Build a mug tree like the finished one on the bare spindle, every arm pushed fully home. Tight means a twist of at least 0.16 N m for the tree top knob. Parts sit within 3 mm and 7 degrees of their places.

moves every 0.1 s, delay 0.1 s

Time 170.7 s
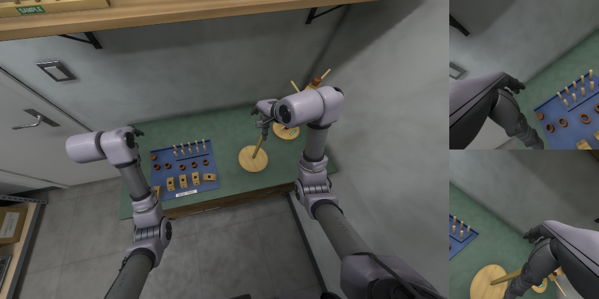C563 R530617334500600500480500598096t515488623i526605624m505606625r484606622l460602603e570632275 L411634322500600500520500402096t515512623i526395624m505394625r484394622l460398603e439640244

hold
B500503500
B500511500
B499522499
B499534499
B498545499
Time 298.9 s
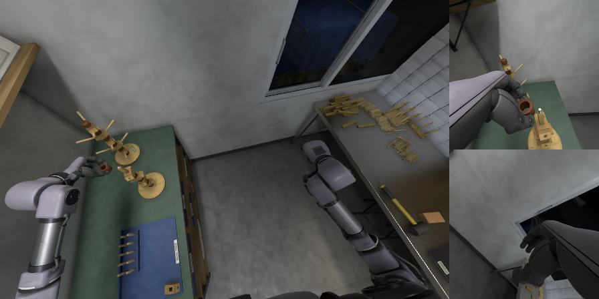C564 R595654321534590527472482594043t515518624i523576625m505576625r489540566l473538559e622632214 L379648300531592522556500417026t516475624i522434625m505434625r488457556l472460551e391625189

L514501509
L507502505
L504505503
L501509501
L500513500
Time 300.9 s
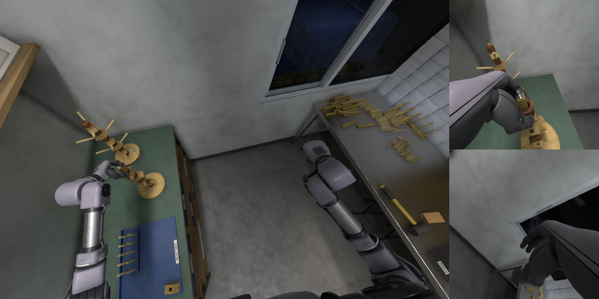C564 R595654321534590527472482594043t515518624i523576625m505576625r489540566l473538559e622632214 L384669304530593521556500417026t516475624i522434625m505434625r488457556l472460551e409640197

Lt500501500i500499500m500499500
Li500499500m500499500
Lt500503500i500497500m500497500
Lt500507500i501493500m500491500r500501503l500501502
Lt500506500m500492500r500502506l500501504
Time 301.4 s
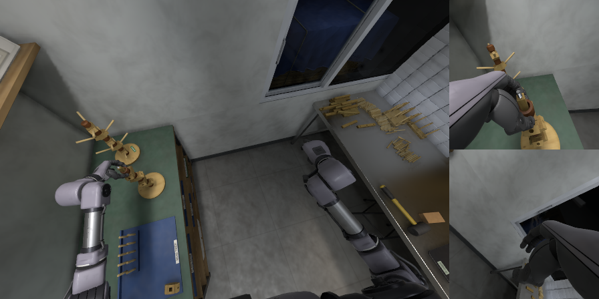C564 R595654321534590527472482594043t515518624i523576625m505576625r489540566l473538559e622632214 L384669304530593521556500417032t515478624i522431625m505431625r488457556l472460551e409640197

Lt500503500m500495500r500503507l500501505
Li500498500r500502507l500501505
Ll500501504
Lr500500503l500501504
hold
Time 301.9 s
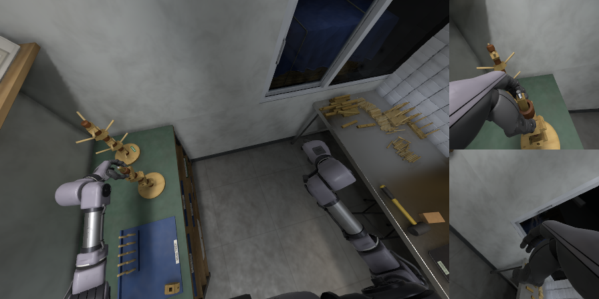C564 R595654321534590527472482594043t515518624i523576625m505576625r489540566l473538559e622632214 L384669304530593521556500417043t515482624i523425625m505424626r489460565l473462557e409640197

hold
L496489498
L492479495
L489479491501500501500
L488488486502499501500
L484502474503498501500
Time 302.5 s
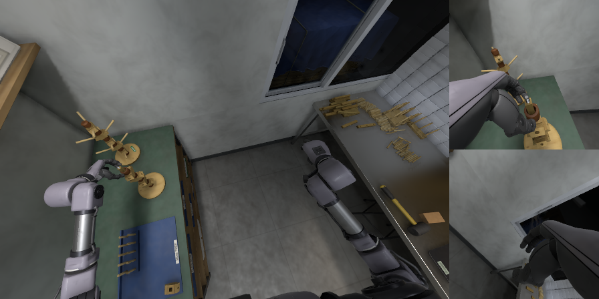C564 R595654321533590527472482594043t515518624i523576625m505576625r489540566l473538559e622632214 L381663302529593521556501417043t515482624i523425625m505424626r489460566l473462559e404637194

L481513463504499500500
L488523456503502498500
L500527457502506495500
L510531459500509493500
L515535460499511491500
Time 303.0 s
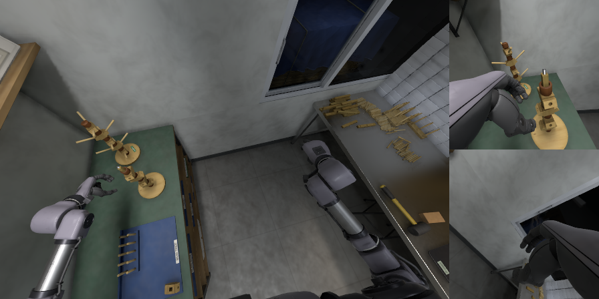C564 R595654321533590527472483594043t515518624i523576625m505576625r489540566l473538559e622632214 L376670284531592525555504416043t515482624i523425625m505424626r489460566l473462559e391621171

L518536462498510490500
L520537462498510490500
L521535463500509490500
L522534463501508490500
L523533461501507491500
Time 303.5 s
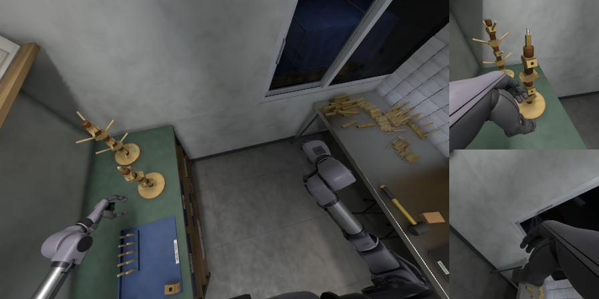C564 R595654321534590527472482594043t515518624i523576625m505576625r489540566l473538559e622632214 L386688264550585517539496408043t515482624i523425625m505424626r489460566l473462559e389612161

L523532460501506492500
L522531459500505493500
L522530457500504494500
L521528456500504494500
L521527455500504494500
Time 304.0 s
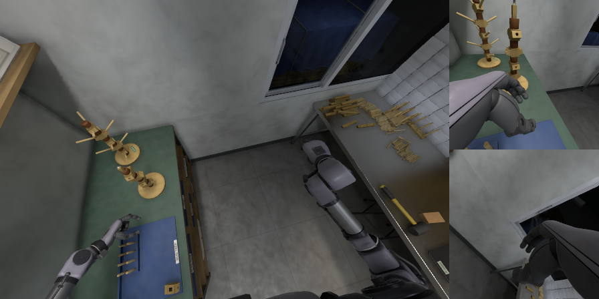C564 R595654321534590527472482594043t515518624i523576625m505576625r489540566l473538559e622632214 L398704243562577513530493405043t515482624i523425625m505424626r489460566l473462559e392613154

L522524454500505494500
L523522453500505494500
L523519453501505494500
L524518452502505494500
L524516451504505494500
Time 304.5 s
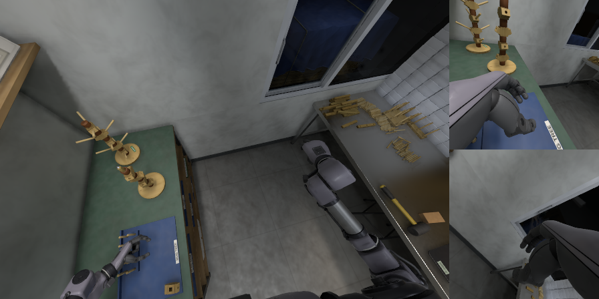C564 R595654321534590527472482594043t515518624i523576625m505576625r489540566l473538559e622632214 L411716220570570509522491403043t515482624i523425625m505424626r489460566l473462559e399616148

L523515450505504494500
L519514449506503495500
L516516447506502495500
L509518449504503496500
L504520451502503497500
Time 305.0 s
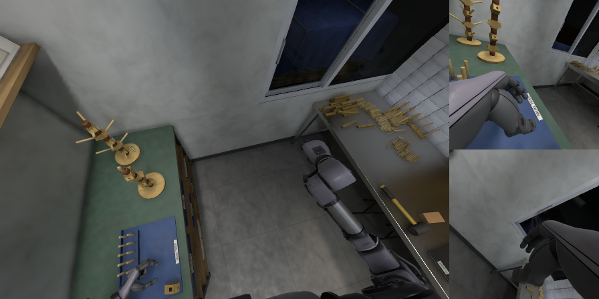C564 R595654321534590527472483594043t515518624i523576625m505576625r489540566l473538559e622632214 L422724194577563511516498401043t515482624i523425625m505424626r489460566l473462559e409621143

L503517459500503497500
L504512468
L503505484499501498500
L500502494
L499500500500501500500
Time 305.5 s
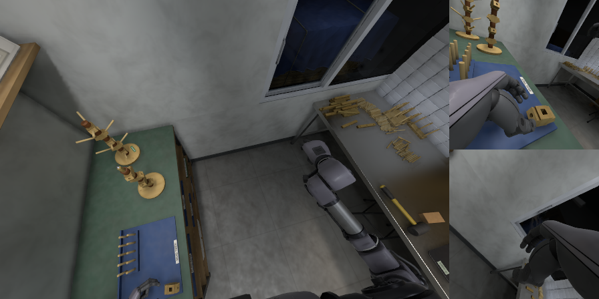C564 R595654321534590527472482594043t515518624i523576625m505576625r489540566l473538559e622632214 L425730175580559510513500401043t515482624i523425625m505424626r489460566l473462559e415630148

hold
hold
hold
L509504501
L519507502
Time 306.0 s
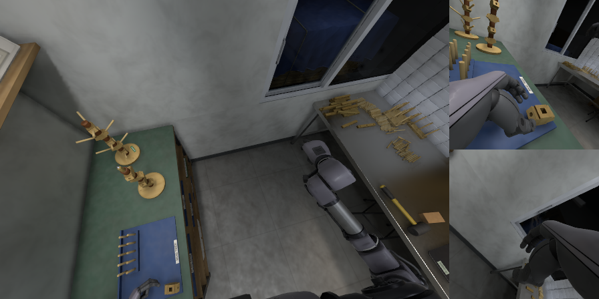C564 R595654321534590527472482594043t515518624i523576625m505576625r489540566l473538559e622632214 L424730175580559509512500401043t515482624i523425625m505424626r489460566l473462559e414630149

L526510503
L526512503500501500500t500498500i500501500m500502499
L522513503t500495500i500504500m500505499
L518512503m500505500
L510507501t500496500i500504500m500504500
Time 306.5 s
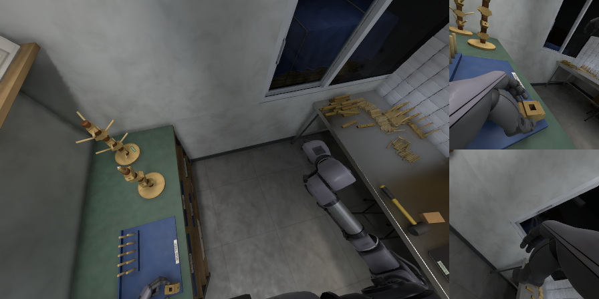C564 R595654321534590527472482594043t515518624i523576625m505576625r489540566l473538559e622632214 L436735177581559509511500401040t515481624i523426625m505426625r489460566l473462559e421633148

Lt500496500i500503500m500504500
Li500503500m500505500
Lt500501500i500503500
Li500504500m500499500
Lt500496499i500499500m500501499
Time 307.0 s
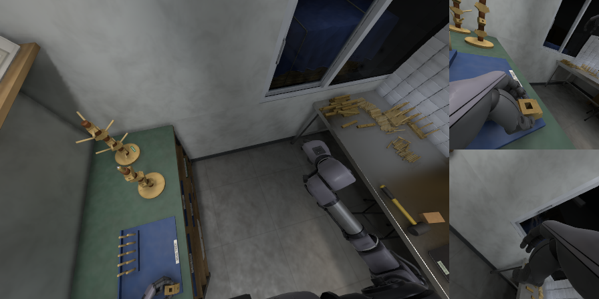C564 R595654321534590527472482594043t515518624i523576625m505576625r489540566l473538559e622632214 L438737177581559509511500401032t515478625i522431625m505431626r489460566l473462559e422635149

L500499500t500488498i500502500m500503499r500500498l500500498
L499492500t501482496i500505499m500508498r500500497
L499485500t501483496i499508498m500509497l500500497
L495483504i499509497m500510496r500500497
L491485511501499500500i499509498r500500497l500500498
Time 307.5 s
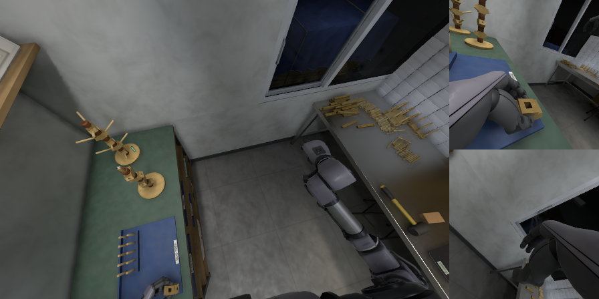C564 R595654321534590527472482594043t515518624i523576625m505576625r489540566l473538559e622632214 L438734177580559508511499401029t515475624i522431625m505431625r489460563l473462557e421631145

L484486521t502484496m500510497l500500498
L478485527501498500500r500500497l500500498
L473482535501498499500
L472479540501498498500m500509497r500499497l500499498
L472477543501498498500
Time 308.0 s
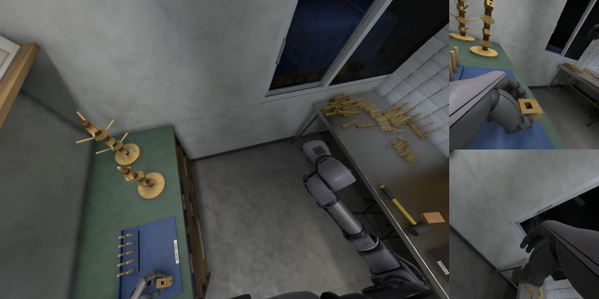C564 R595654321534590527472482594043t515518624i523576625m505576625r489540566l473538559e622632214 L429726188580558511513501401029t515476624i522431625m505432625r489460559l473462554e414625143

L474476543501498498500
L476475542501498498500t501483496r500499499l500499498
L475474543501498498500
L475474543500498498500
L476473543499498498500r500499499l500499499
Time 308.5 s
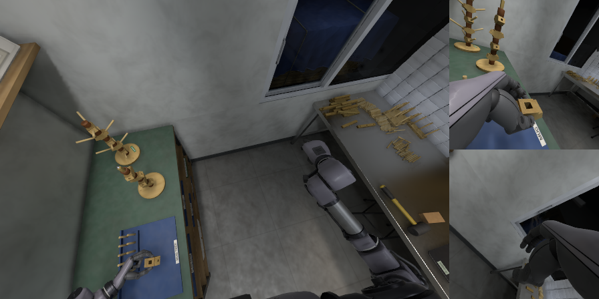C564 R595654321534590527472482594043t515518624i523576625m505576625r489540566l473538559e622632214 L415714210582556514516501401029t515476624i522432625m505432625r488458557l472460552e402620149

L476473542499498498500
L474473542499498499500
L472475541499497500500
L471475542499497500500
L472476541499497500500
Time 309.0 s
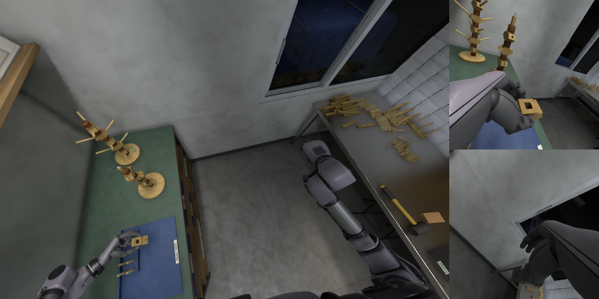C564 R595654321534590527472482594043t515518624i523576625m505576625r489540566l473538559e622632214 L401700232583554516519499402029t515476624i522432625m505432625r488457556l472459551e391613157

L472476541500497501500
L471476540501497501500
L470475541501497500500
L470475541501497500500
L471475540
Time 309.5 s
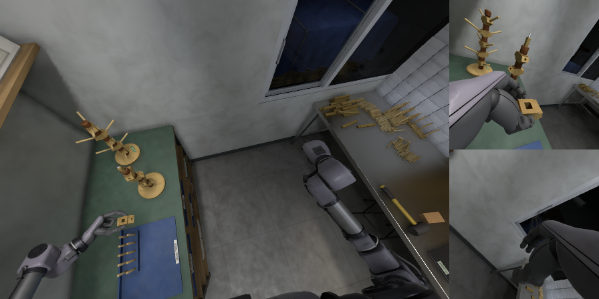C564 R595654321534590527472482594043t515518624i523576625m505576625r489540566l473538559e622632214 L386687253582554519524499403029t515476624i522432625m505432625r488457556l472459551e386612167

L473474539501497500500
L473471540500497500500
L475469540499496500500
L479467540498495500500
L484464540498494501500
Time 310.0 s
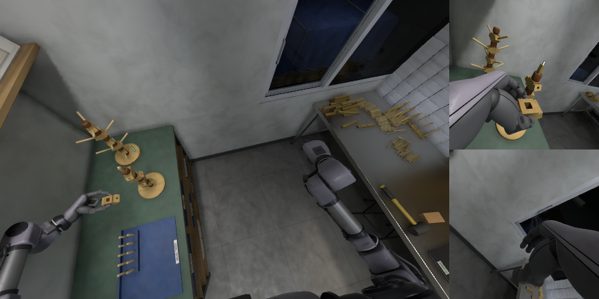C564 R595654321534590527472482594043t515518624i523576625m505576625r489540566l473538559e622632214 L372673273581554523528499404029t515476624i522432625m505432625r488457556l472459551e383614180

L491461538498493503500
L500459536499493504500
L507459533500493503500
L510465526501494502500
L509475517502496501500
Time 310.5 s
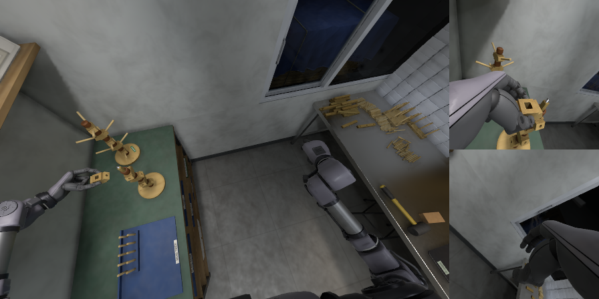C564 R595654321534590527472482594043t515518624i523576625m505576625r489540566l473538559e622632214 L368653292575558530539498408029t515476624i522432625m505432625r488457556l472459551e381610185

L506486509
hold
hold
hold
hold
L509500504
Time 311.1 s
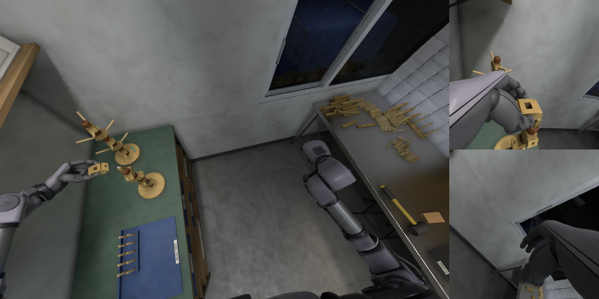C564 R595654321534590527472482594043t515518624i523576625m505576625r489540566l473538559e622632214 L371646297574558534542499409029t515476624i522432625m505432625r488457556l472459551e380609185

L518500508501500500500
L525500511
L524501511
L521500509
L515500507
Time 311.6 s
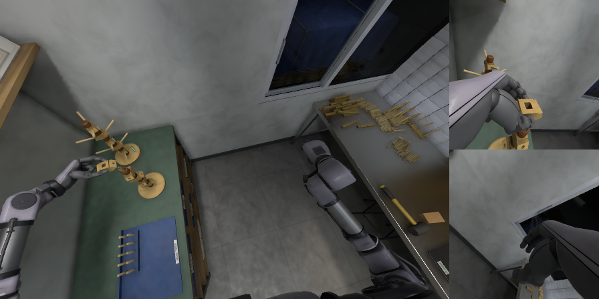C564 R595654321534590527472482594043t515518624i523576625m505576625r489540566l473538559e622632214 L379646301574558534542500409029t515476624i522432625m505432625r488457556l472459551e383613186

L508502504t503483496
L504505502
L501509500
L500513500
L500514500
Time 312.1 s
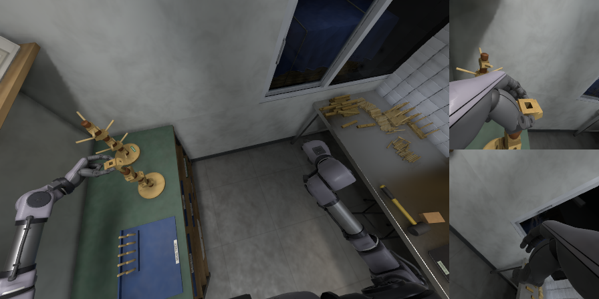C564 R595654321534590527472482594043t515518624i523576625m505576625r489540566l473538559e622632214 L383648303574558534542500409029t516476624i522431625m505432625r488457556l472459551e385618187

L500511500
L500507500
hold
Lt500484496
hold
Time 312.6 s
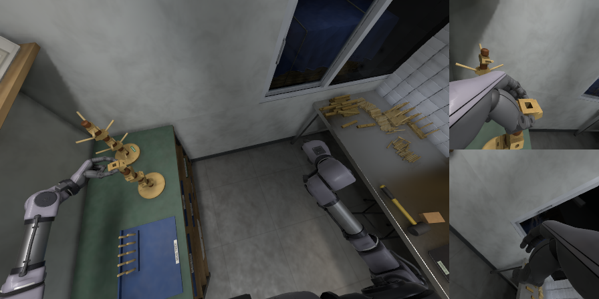C564 R595654321534590527472482594043t515518624i523576625m505576625r489540566l473538559e622632214 L383653303574558534542500409029t516476624i522431625m505432625r488457556l472459551e387621188

L500501500
L500508499500498500500
L500515499500497500500
L500518499
L500515500500499500500t501488498i500506499m500507498
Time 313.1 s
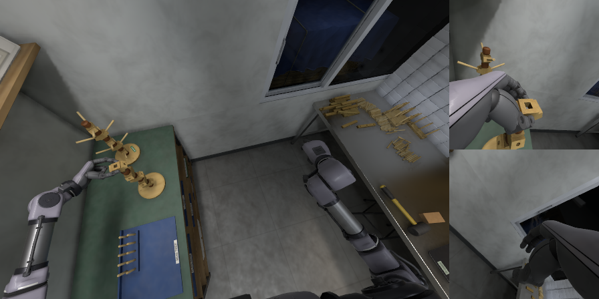C564 R595654321534590527472482594043t515518624i523576625m505576625r489540566l473538559e622632214 L383656303573558536544500410029t515476624i522432625m505432625r488457556l472459551e389622187

L500509500t500496499i500502499m500502499
Lt500501500i500499500m500499500
hold
Li500499500m500499500
Lt500501500i500499500m500499500
Lt500503500i500497500m500497500
Lt500506500i500495500m500494500r500501503l500501502
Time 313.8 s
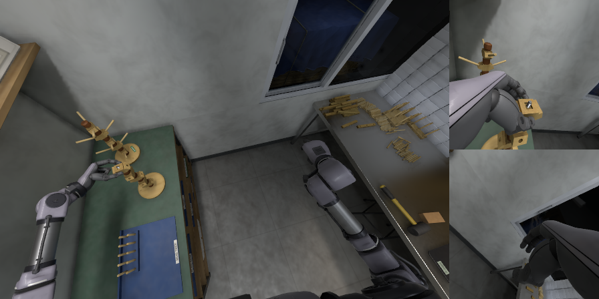C564 R595654321534590527472482594043t515518624i523576625m505576625r489540566l473538559e622632214 L383660303573558537545500411033t515478624i523430625m505430625r488457556l472459551e390624188

Lt500504500r500501505l501502505
Li500497500r500501506l501503505
Lr500501506l500502506
Lr500501505
Lr500501504l500500503
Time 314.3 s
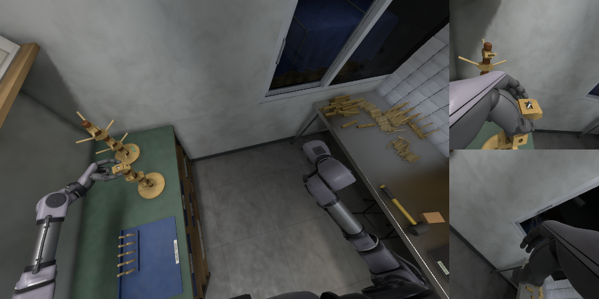C564 R595654321534590527472482594043t515518624i523576625m505576625r489540566l473538559e622632214 L383660303573558537545500411043t515483624i523425625m505424625r489459563l473463557e390624188

hold
hold
L491493496
L481487491
L475488487498498500500
L477496486495495500500
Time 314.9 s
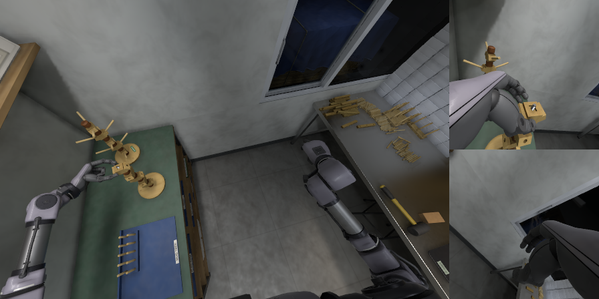C564 R595654321533590527472482594043t515518624i523576625m505576625r489540566l473538559e622632214 L378657301572558537545500411043t515483624i523425625m505424625r489460566l473462559e388621187

L479506484492490501500
L477514481489486501500
L479520477487484501500
L484523475487485501500
L490527472486485501500
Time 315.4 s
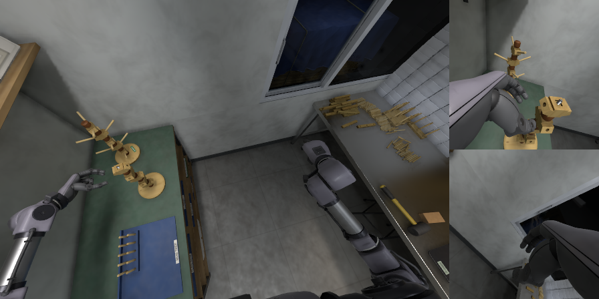C564 R595654321533590527472482594043t515518624i523576625m505576625r489540566l473538559e622632214 L367663291564566540563486423043t515483624i523425625m505424625r489460566l473462559e383613179

L495530469486485501500
L500532464486485501500
L504533461486485501500
L507533458487484502500
L509531457488484502500
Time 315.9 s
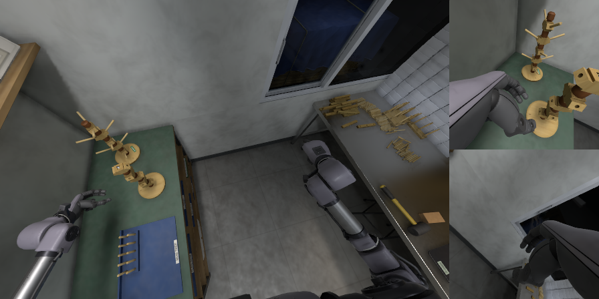C564 R595654321533590527472482594043t515518624i523576625m505576625r489540566l473538559e622632214 L366679273552577538580471448043t515483624i523425625m505424625r489460566l473462559e385611167

L512529454489483503500
L514528451489483503500
L515526449490483503500
L514523449491483503500
L514522449491483503500
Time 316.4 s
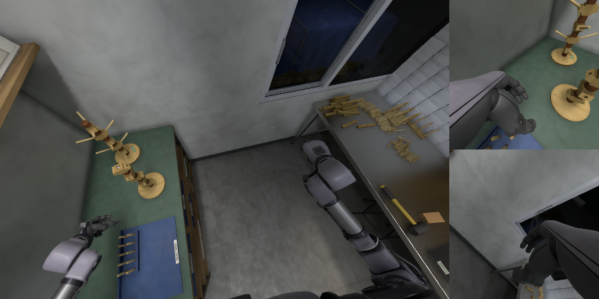C564 R595654321534590527472482594043t515518624i523576625m505576625r489540566l473538559e622632214 L372694248537586536593468480043t515483624i523425625m505424625r489460566l473462559e392611153

L515522447491483503500
L514520446490484503500
L513518446490485503500
L512518445490484503500
L510517446490484503500
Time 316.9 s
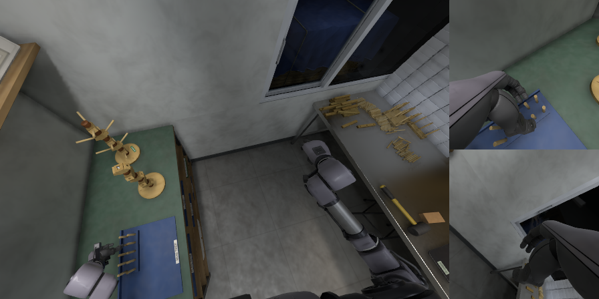C564 R595654321534590527472482594043t515518624i523576625m505576625r489540566l473538559e622632214 L378703223524592530596473509043t515483624i523425625m505424625r489460566l473462559e404613140

L509516446490483503500
L508516446490483503500
L509516446490483503500
L509517445490483504500
L510517446491483504500
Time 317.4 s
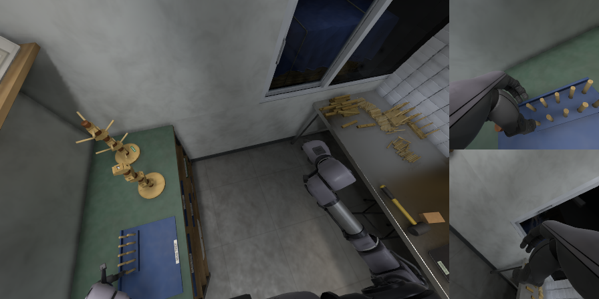C564 R595654321534590527472482594043t515518624i523576625m505576625r489540566l473538559e622632214 L384713192510598518588483545043t515483624i523425625m505424625r489460566l473462559e418615130

L512518447491483503500
L514517446491484503500
L516516447491485503500
L515512458493488503500
L512508470494491502500
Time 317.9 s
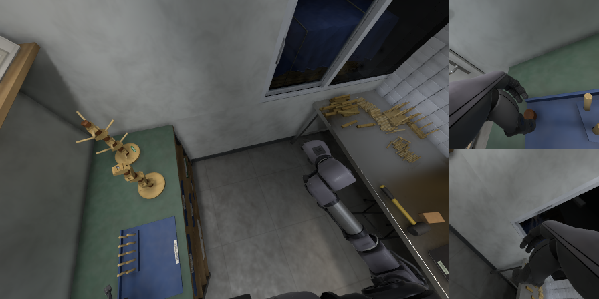C564 R595654321534590527472482594043t515518624i523576625m505576625r489540566l473538559e622632214 L390721164501600504572497569043t515483624i523425625m505424625r489460566l473462559e432617125

L506504484497495501500
hold
L500500500
hold
hold
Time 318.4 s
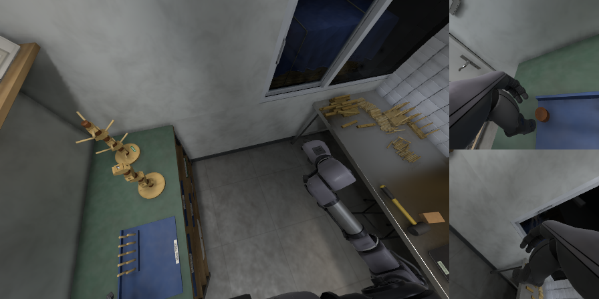C564 R595654321534590527472482594043t515518624i523576625m505576625r489540566l473538559e622632214 L393723158499600500568500573043t515483624i523425625m505424625r489460566l473462559e436618125

hold
L498509503
L496519505499500499500
L497526506
L497526504t500498500i500501500m500502500
L499525501t500495500i500505500m500505500
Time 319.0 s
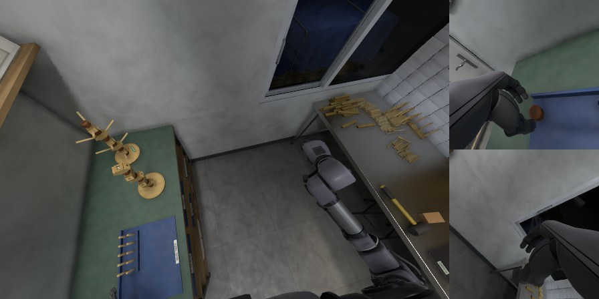C564 R595654321534590527472482594043t515518624i523576625m505576625r489540566l473538559e622632214 L392729160500600499568500573043t515483624i523425625m505424625r489460566l473462559e438623129

L499520501t500495500m500505500
L500512500t500495500i500505500m500505500
Lt500496500i500505500m500505500
Lt500496500i500505500m500505500
Lt500496500i500505500m500505500
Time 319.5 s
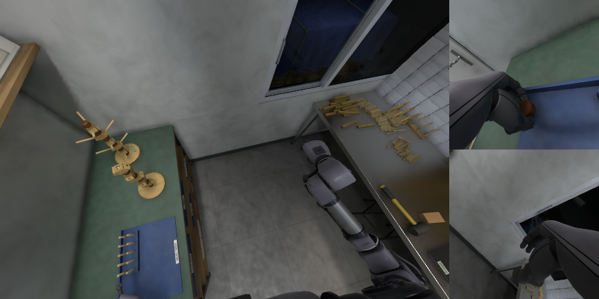C564 R595654321534590527472482594043t515518624i523576625m505576625r489540566l473538559e622632214 L391738160500600499568500573031t515477624i522431625m505430625r489460566l473462559e440630134

Lt500501500i500500499m500505500
Lt500497499i500501499m500501499
Lt501491498i500503499m500502498r500500499l500500499
Lt501487497i500505499m500503498r500500497l500500497
L500499500t501490498
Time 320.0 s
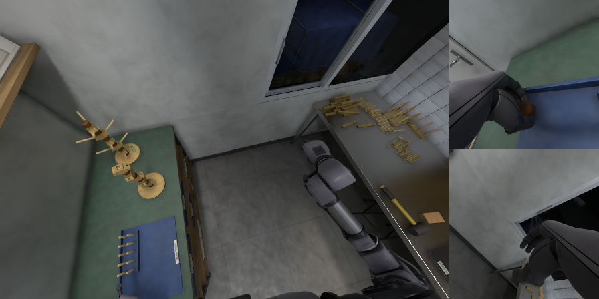C564 R595654321534590527472482594043t515518624i523576625m505576625r489540566l473538559e622632214 L391737160500600499568500573027t515476624i522433625m505434625r489460566l473462559e440629134

L500491500i500506499m500505499r500500497
L501482501r500500497l500500498
L502479509501503500500t501491498l500500498
L504482519502507500500t501490498r500500497l500500498
L506481531503512500500r500499497l500499498
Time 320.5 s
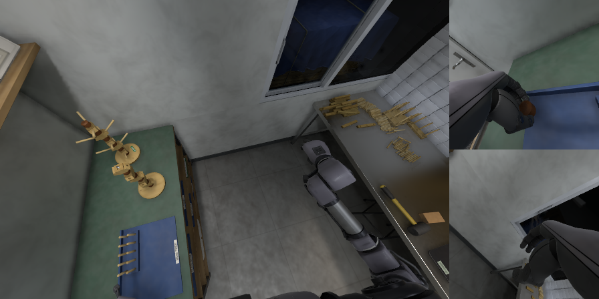C564 R595654321534590527472483594043t515518624i523576625m505576625r489540566l473538559e622632214 L392732162500600500569500572026t515475624i522433625m505434625r489460561l473462555e439626131

L507478538504516500500t501489498l500499498
L508473544504518501500m500505498r500499497l500499498
L508469545504519502500t501488497i499507498m500506498r500499498l500499498
L509466546504519503500t501486497i499508498
L509466544504519503500r500499499l500499499
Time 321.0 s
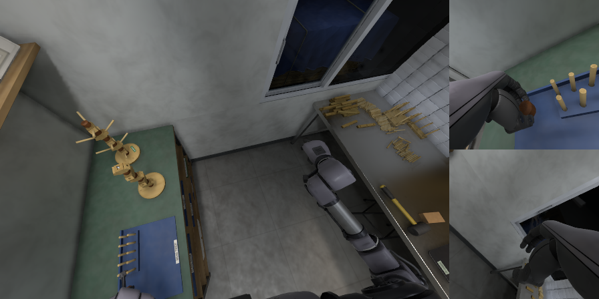C564 R595654321534590527472482594043t515518624i523576625m505576625r489540566l473538559e622632214 L395719182500600506586498551026t515474624i522433625m505434625r488458557l473461552e442624129

L511466545505519504500l500499499
L511467544505519504500
L512467545505519503500
L512469545505520503500
L512472545505520503500
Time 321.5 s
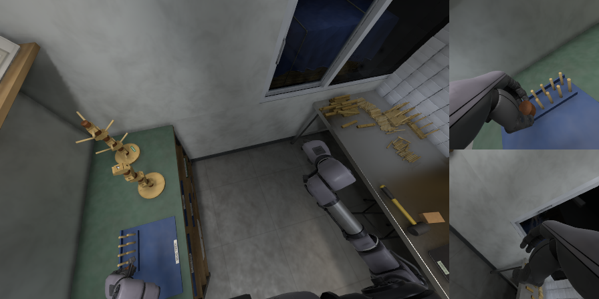C564 R595654321534590527472482594043t515518624i523576625m505576625r489540566l473538559e622632214 L400702205497599513598501520025t515474624i522433625m505434625r488457556l472460551e448626129

L513475544505519503500
L513475545505519503500
L513474546505520503500
L512474544504519503500
L512474544504519503500
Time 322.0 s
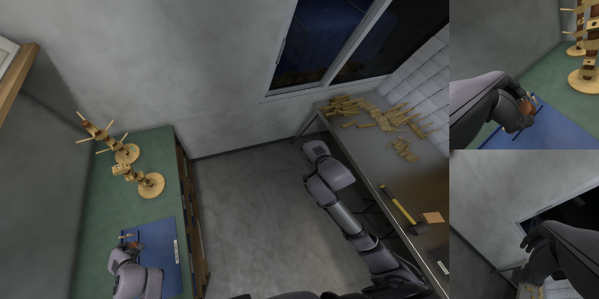C564 R595654321534590527472482594043t515518624i523576625m505576625r489540566l473538559e622632214 L406688228497597522599506485025t515474624i522433625m505434625r488457556l472460551e456633136

L512474544505520502500
L511474543505520503500
L511473542505519503500
L512473544505519503500
L512474544505520504500
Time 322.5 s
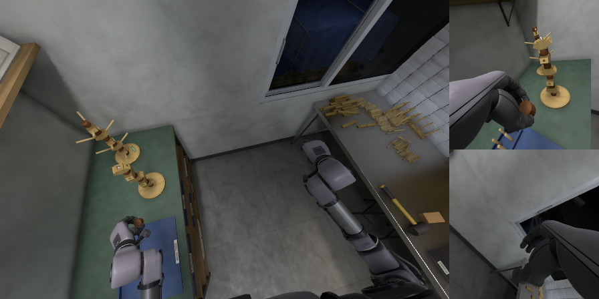C564 R595654321534590527472482594043t515518624i523576625m505576625r489540566l473538559e622632214 L412674251501595530588514454025t515474624i522434625m505434625r488457556l472460551e461642148

L511475544506520504500
L512476544505519503500
L512476544505519503500
L513475544505519504500
L513476539505518504500
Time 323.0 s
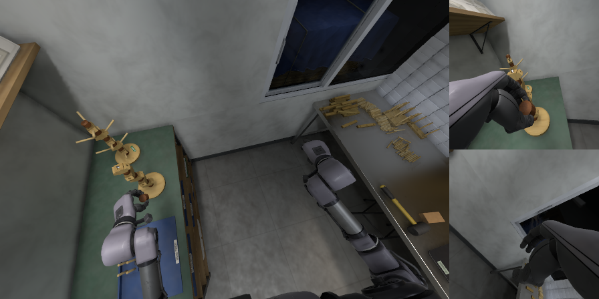C564 R595654321534590527472482594043t515518624i523576625m505576625r489540566l473538559e622632214 L418661274506593537566524429025t515474624i522434625m505434625r488457556l472460551e460650168

L511479531505515503500
L508484522504511502500
L504492511502506502500
L502497504
hold
